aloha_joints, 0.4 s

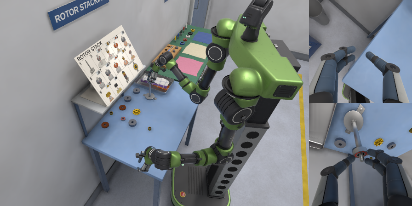R joints 32 3 124 -1 -86 -133, 495 -411 179, 39 29 -87, -38 91 13, 24, tips 0 -21 145, 12 24 147, -12 17 145. L joints 23 -13 125 50 -90 82, 464 262 107, 47 0 -88, 23 -97 12, 24, tips 0 21 146, 12 -20 147, -12 -20 146. Torso joints 638. Base. Camera 351 830 1153, 6 -71 -70, -99 -10 2
[0.394, -0.231, 2.176, 0.873, -1.574, 1.439, 0.19, 0.000, 0.021, 0.146, 0.012, -0.020, 0.147, -0.012, -0.020, 0.146, 0.566, 0.052, 2.165, -0.014, -1.495, -2.328, 0.19, 0.000, -0.021, 0.145, 0.012, 0.024, 0.147, -0.012, 0.017, 0.145, 0.638, 0.000, 0.000, 0.000]

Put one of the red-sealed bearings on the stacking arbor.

[0.394, -0.230, 2.175, 0.873, -1.574, 1.439, 0.19, 0.000, 0.021, 0.146, 0.012, -0.020, 0.147, -0.012, -0.019, 0.146, 0.564, 0.039, 2.150, -0.016, -1.468, -2.325, 0.07, 0.000, -0.017, 0.144, 0.012, 0.014, 0.144, -0.012, 0.017, 0.145, 0.638, 0.000, 0.000, 0.000]
